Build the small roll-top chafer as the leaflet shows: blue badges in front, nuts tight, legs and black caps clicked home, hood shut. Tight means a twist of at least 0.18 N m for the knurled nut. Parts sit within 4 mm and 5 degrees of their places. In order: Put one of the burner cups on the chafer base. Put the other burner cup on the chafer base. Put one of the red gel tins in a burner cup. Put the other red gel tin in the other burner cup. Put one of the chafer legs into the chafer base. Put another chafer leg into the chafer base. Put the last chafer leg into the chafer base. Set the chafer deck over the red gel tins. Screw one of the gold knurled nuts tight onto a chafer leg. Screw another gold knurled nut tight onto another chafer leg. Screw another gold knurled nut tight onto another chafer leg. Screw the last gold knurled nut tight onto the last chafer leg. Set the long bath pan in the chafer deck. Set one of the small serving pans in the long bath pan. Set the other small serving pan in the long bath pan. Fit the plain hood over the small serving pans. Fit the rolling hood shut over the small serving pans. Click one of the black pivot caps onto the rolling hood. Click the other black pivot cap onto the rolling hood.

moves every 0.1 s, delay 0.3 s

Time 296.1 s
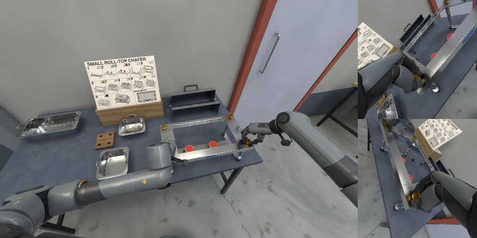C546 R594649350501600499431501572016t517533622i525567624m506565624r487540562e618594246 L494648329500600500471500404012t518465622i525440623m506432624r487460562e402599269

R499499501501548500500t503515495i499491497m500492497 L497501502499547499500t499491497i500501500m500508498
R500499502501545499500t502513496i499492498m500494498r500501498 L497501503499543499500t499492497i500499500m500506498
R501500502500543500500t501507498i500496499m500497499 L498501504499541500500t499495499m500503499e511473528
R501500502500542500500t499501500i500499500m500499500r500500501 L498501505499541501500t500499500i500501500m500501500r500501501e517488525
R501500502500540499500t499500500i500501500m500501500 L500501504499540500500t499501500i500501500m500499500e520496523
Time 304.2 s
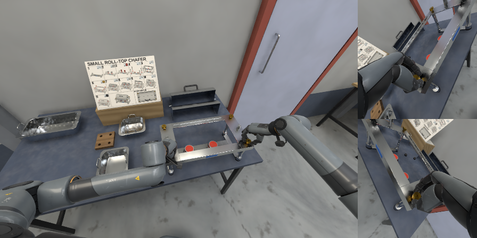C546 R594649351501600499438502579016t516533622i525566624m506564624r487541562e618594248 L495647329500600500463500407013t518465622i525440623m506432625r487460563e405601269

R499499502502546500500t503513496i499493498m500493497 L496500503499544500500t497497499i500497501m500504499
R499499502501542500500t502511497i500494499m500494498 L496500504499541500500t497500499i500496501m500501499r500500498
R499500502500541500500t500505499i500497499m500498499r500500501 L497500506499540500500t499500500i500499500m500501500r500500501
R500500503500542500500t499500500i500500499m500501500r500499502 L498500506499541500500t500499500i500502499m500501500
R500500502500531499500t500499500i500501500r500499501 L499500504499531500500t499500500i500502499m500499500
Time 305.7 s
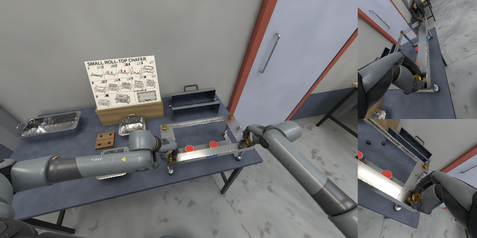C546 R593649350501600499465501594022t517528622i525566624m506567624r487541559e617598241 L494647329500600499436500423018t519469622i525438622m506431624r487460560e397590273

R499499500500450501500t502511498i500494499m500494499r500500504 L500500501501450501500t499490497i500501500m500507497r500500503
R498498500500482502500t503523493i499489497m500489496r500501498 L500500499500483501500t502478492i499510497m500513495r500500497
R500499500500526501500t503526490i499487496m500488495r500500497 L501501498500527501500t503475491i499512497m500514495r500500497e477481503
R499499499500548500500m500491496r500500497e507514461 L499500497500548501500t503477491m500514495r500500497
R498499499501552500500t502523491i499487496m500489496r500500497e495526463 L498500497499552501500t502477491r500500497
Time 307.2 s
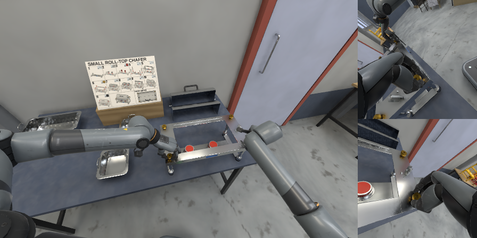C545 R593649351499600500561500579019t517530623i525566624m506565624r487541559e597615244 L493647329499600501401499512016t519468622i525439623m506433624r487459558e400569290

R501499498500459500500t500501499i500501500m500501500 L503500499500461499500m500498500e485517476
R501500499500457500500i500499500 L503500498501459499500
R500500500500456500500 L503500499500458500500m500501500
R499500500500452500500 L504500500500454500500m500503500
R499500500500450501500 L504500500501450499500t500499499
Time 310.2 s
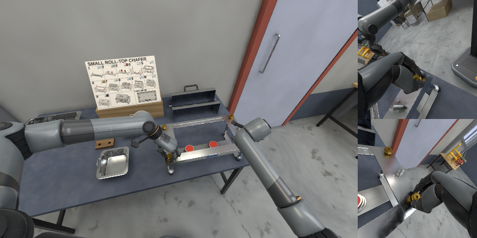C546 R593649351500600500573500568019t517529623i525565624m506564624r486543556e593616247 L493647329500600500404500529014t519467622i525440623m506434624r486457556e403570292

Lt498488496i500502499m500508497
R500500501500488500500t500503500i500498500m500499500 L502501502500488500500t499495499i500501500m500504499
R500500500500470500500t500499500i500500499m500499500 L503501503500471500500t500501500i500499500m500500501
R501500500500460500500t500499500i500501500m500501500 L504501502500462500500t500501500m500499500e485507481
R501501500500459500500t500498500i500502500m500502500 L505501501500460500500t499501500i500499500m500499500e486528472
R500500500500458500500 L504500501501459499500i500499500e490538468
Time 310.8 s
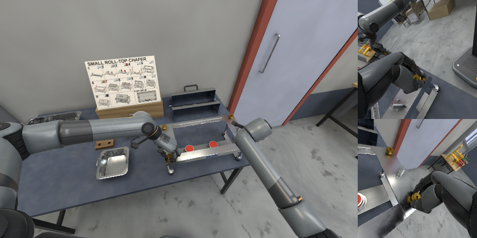C546 R593649351500600500568500573019t517529623i525565625m506564624r486543556e594616245 L493647328500600500402500521014t518467622i525439623m506433624r486457556e401569290

R500500500500455500500 L503500500501455499500e498544468
R500500499500450501500 L504500499501450499500m500501500
R502500499500447501500m500501500r500499502 L505499500501447500500t501497499
R503500500500447501500m500501500 L504499501501447500500
R502500500500448501500t499503500i500496500r500497510 L503500501502447500500t500498500i500498501m500502499r500503510e538545490
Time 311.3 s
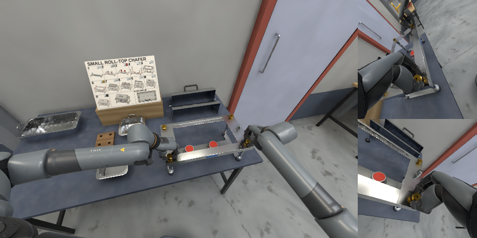C546 R593649351501600499485501599023t517527623i525568625m506566624r486543556e614602239 L494647329499600499421499439020t517471623i525437623m506431624r486457556e397589273

R500499500500447501500t500507499i500496499m500496499r500498508 L501500501501446501500t500488497i500503499m500507497r500502508
R499499500500466501500t501518495i499491498m500491497r500500503 L501500500501466501500t502478492i499509497m500512495r500501503
R499499500500510501500t502523492i499488497m500488496r500500497 L501500499500510501500t503475490i499511496m500514495r500500497
R499499499499541500500m500491496r500500497e507510467 L499500498500541501500i499508498m500514495r500500497
R499499499500550500500t502521493i499489497m500491497r500500497 L498500498500551500500t502478491i500505499r500500497
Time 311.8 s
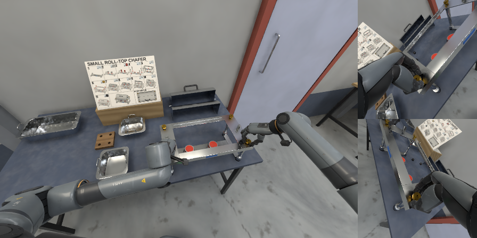C546 R594649350500600500410500544020t517529623i525566624m506566624r487540565e616591255 L494647329501600500507500400016t517467622i525438623m506432624r487460564e414610267

R499500500500551500500t502517494i499490497m500491497r500500497 L498501499499552500500t501480493i500504499m500513496r500499497
R499500501500551501500t503515495i499491497m500491497e488525477 L498501500499551500500t500483494m500511497
R499500501501551501500t502513496i499492497m500493497r500501497 L498502501499551500500t500486495i500502499m500509497r500499498
R500500502501548500500t502512497i499493498m500494498 L498502502499548500500t499488496i500501500m500507497
R500500502500545500500t502511497i499494498r500501498 L498502504499543500500t499490497i500499501m500506498r500499499
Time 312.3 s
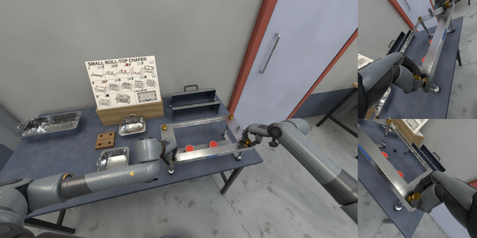C546 R594649350500600499464501593017t516531623i525566625m506565624r487540560e616600240 L495647329499600500436500423012t519466622i525441623m506433624r487459558e397590272

R500500502500543500500t501506498i500497499m500497499r500499500 L498502504499542500500t499495498m500503499
R501500502499543499500t500501500i500499500m500499500r500499501 L499502504499543500500t499500500i500501499m500500501r500500501
R501500502499538499500t500499500i500501500m500501500 L500501504499538500500t499501500i500501499m500499500r500501501
R500501501500507499500i500502500m500502500 L501501503499507500500t499501500i500500499m500498500
R500501500500474499500t500500499m500503500 L502500502500474500500t499501500i500499500m500498500
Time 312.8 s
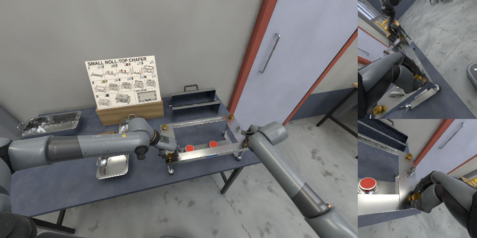C545 R593649351499600500549500587019t517530623i525566624m506565624r487541558e600613243 L493647329499600501400499499014t520467622i525439624m506433624r486458557e399571288

R501500498500460499500i500501500e531483483 L503499499500460500500m500499500e485514476
R501500499500457500500i500499500m500501500 L504499499500459499500t498500500m500501500
R500500500500457500500t500499500i500499500r500500502 L504500499501458499500
R500500500500454500500 L503501500501455499500t499499499i500501499
R501500500500450501500r500500502 L503500500501451499500t500498499
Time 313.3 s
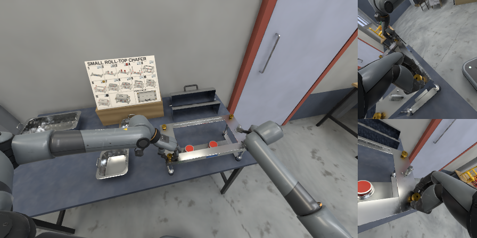C545 R593649351501600500530500595023t517528623i525568624m506568624r487541559e608608240 L494647329499600500402499478020t519470623i525437623m506431624r487459558e396576282

R502499499500449501500 L504499499501450500500i500501500
R502499499500450500500t500498501r500500504e508477526 L504499500501450500500t499500500i500495502r500500502
R501499501501464501500t500503501i500496500m500495500r500500506 L502500501501464500500t499498500i500496501m500502499r500501508
Ri500499500m500500501 L500501500501484501500t500487497i500502500m500508498r500501506
Rt500505500i500501500m500501500 Lt502477492i499510497m500513495r500500501
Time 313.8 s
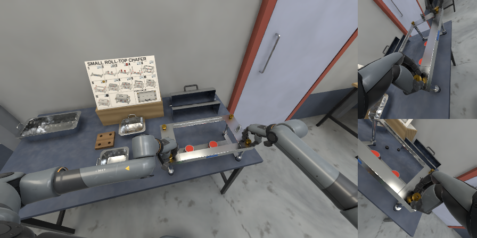C546 R594649350501600500443501582024t517527623i525568624m506568624r487540561e619593246 L494647329500600499457500410019t518470622i525438623m506432624r487459558e403600269

Rt500501500i500499500m500499500 L499501498500502501500t502476491i499511497m500513495r500500497
R499500499500502500500t501512496i499493498m500492497r500500499 L500501500500503500500t502477491i499508497m500516494
R500501500500504500500t503523492i499487497m500487496r500500497 L500500500500504500500r500500497
R500501500499515500500t503521493i499489497m500489496 L499501500499515500500
R500500500499533500500r500500497 L498501500499533500500m500517494r500499497
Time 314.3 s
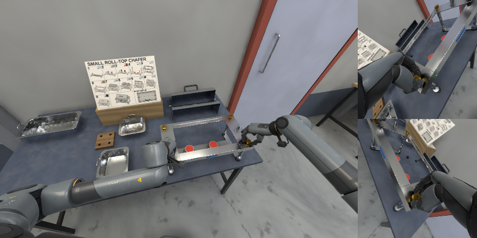C546 R594649351500600500427500568021t516529624i525567625m506566625r487541567e619592248 L494647329500600501478501403013t518465622i525440622m506432624r487459562e406604268

R499500500500532500500t503521493r500500497 L497501500500532500500
R499500501501515500500t503523491i499488496m500488495r500500497 L498500501500515500500t499479491i500503500m500517493r500499498
Rt503526490i499487496m500487495r500500497 L499500502
Rt503524491i499488496m500488495r500500497
R500500501500500500500t502519493i499491497m500491496
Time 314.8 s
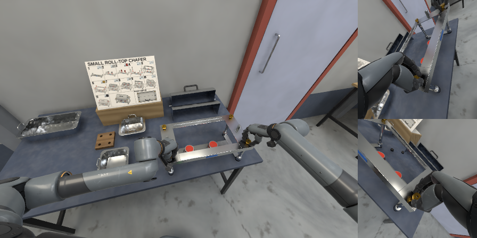C546 R593649351500600500456500590016t517532623i525565624m506564624r487541562e619595242 L495647329500600501444500417008t521463621i524443621m506433624r487459558e399595270

Rr500501498
Rr500501498
R499500502
Lt497479491m500517493r500499499
Rt503521492i499490497m500490496r500501499
Rt503524491i499489497m500489496
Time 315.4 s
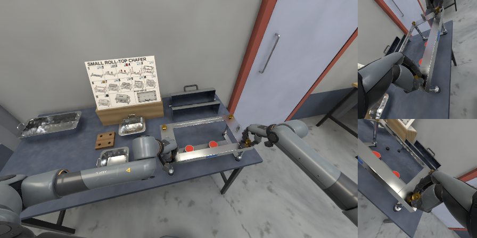C546 R593649351500600500458500591016t516531623i525564624m506564624r487542557e619595242 L494647329500600500442500419008t520463622i524444622m506434624r487458557e399594270

Rt503526490i499487496m500488495
R499500502500504500500t504528489m500487495 L498501502500504500500
R499501502500521500500 L497501503500521500500
R499501502499539500500 L496502503499539501500t497479491
R499501502500546500500 L495502505499545501500
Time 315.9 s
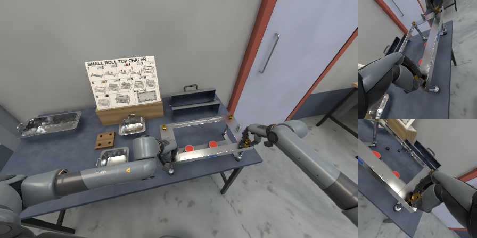C545 R593649351500600500461500592016t516531623i525564624m506563624r486543556e618596242 L494647329500600500440500420008t519464622i524444622m506433624r486457556e398594270

R499502502500545500500 L495502507499544500500
R500501502500535500500 L496501507500534500500
R500501502500518500500 L498501508500516499500
L499501507500504500500
Lt496479491i500501499m500518492
